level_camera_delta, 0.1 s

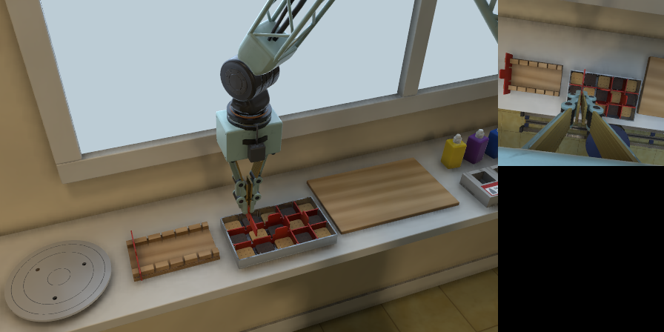R -14 745 858, -3 100 5, 95 2 33, 2. Camera 873, -1 60 80, 100 1 0

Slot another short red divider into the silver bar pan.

R539512508501500498498
